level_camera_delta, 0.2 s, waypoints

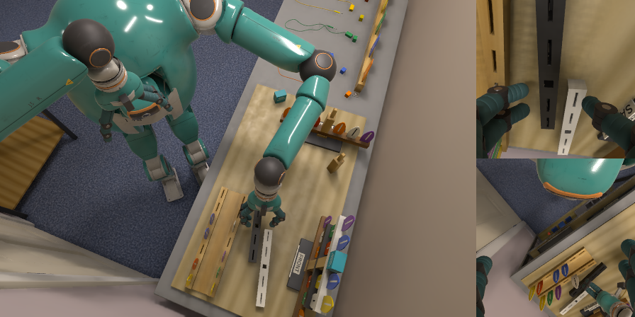R -229 604 337, 0 100 0, 82 0 57, 126, tips 0 -75 146, 12 74 147, -12 74 147. L 60 916 165, -4 94 -34, 99 0 -14, 53, tips 0 35 145, 12 -35 146, -12 -34 146. Base. Camera 985, -1 93 37, 100 1 0

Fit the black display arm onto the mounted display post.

R500500500 L500523501500500500501t500500500i500500500m500500500 B500500500
